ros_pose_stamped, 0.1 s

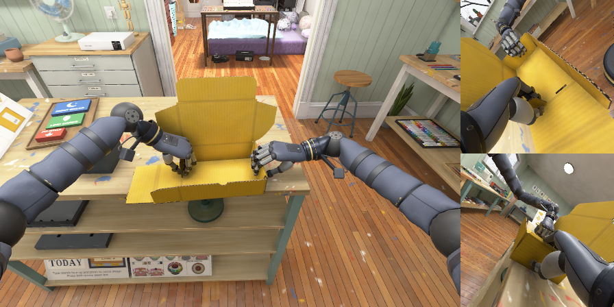R 568 -102 31, -3 62 -79, -5 78 62, 12, tips 16 37 123, 21 65 123, 4 64 124, -13 67 121, -28 86 108. L 592 137 23, 9 1 -100, -2 100 0, 1, tips 16 -39 123, 22 -55 126, 4 -54 124, -12 -53 122, -26 -52 109. Base. Head -1 42. Camera 129 -2 504, 75 -1 -67, -2 -100 0
right_pose: {position: {x: 0.5678, y: -0.1016, z: 0.0312}, orientation: {x: 0.027, y: -0.945, z: -0.327, w: 0.005}}
right_gripper: {position: 0.0124}
right_thumb: {thumb_x: 0.0163, thumb_y: 0.0370, thumb_z: 0.1228}
right_index: {index_x: 0.0208, index_y: 0.0652, index_z: 0.1227}
right_middle: {middle_x: 0.0037, middle_y: 0.0638, middle_z: 0.1236}
right_ring: {ring_x: -0.0128, ring_y: 0.0666, ring_z: 0.1210}
right_little: {little_x: -0.0276, little_y: 0.0856, little_z: 0.1084}
left_pose: {position: {x: 0.5919, y: 0.1367, z: 0.0227}, orientation: {x: -0.010, y: 0.999, z: 0.003, w: 0.047}}
left_gripper: {position: 0.0012}
left_thumb: {thumb_x: 0.0158, thumb_y: -0.0386, thumb_z: 0.1230}
left_index: {index_x: 0.0215, index_y: -0.0551, index_z: 0.1256}
left_middle: {middle_x: 0.0040, middle_y: -0.0545, middle_z: 0.1241}
left_ring: {ring_x: -0.0124, ring_y: -0.0534, ring_z: 0.1219}
left_little: {little_x: -0.0264, little_y: -0.0523, little_z: 0.1094}
base: {forward: 0.0000, left: 0.0000, turn_left: 0.000}
head: {pan: -0.019, tilt: 0.731}

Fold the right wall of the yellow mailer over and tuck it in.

right_pose: {position: {x: 0.5693, y: -0.0997, z: 0.0176}, orientation: {x: 0.019, y: -0.940, z: -0.342, w: 0.013}}
right_gripper: {position: 0.0005}
right_thumb: {thumb_x: 0.0206, thumb_y: 0.0740, thumb_z: 0.1017}
right_index: {index_x: 0.0200, index_y: 0.0461, index_z: 0.1176}
right_middle: {middle_x: 0.0040, middle_y: 0.0583, middle_z: 0.1208}
right_ring: {ring_x: -0.0126, ring_y: 0.0626, ring_z: 0.1200}
right_little: {little_x: -0.0276, little_y: 0.0812, little_z: 0.1099}
left_pose: {position: {x: 0.5935, y: 0.1379, z: 0.0169}, orientation: {x: -0.012, y: 0.999, z: 0.004, w: 0.042}}
left_gripper: {position: 0.0090}
left_thumb: {thumb_x: 0.0158, thumb_y: -0.0336, thumb_z: 0.1235}
left_index: {index_x: 0.0215, index_y: -0.0611, index_z: 0.1256}
left_middle: {middle_x: 0.0039, middle_y: -0.0600, middle_z: 0.1247}
left_ring: {ring_x: -0.0124, ring_y: -0.0599, ring_z: 0.1218}
left_little: {little_x: -0.0274, little_y: -0.0603, little_z: 0.1094}
base: {forward: 0.0001, left: 0.0000, turn_left: 0.000}
